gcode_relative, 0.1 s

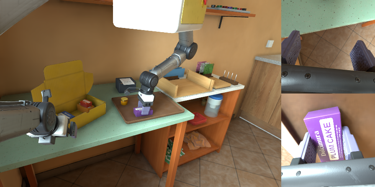R 139 -180 30, 7 8 -99, 75 -66 0, 47. L 227 258 122, 38 -52 -76, -80 -60 0, 94. Base. Camera -209 522 485, 42 -80 -42, -87 -49 6

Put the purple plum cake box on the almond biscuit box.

T1 G91 G1 X0.0 Y0.0 Z10.9 A0.0 B0.0 C0.0 S40.9
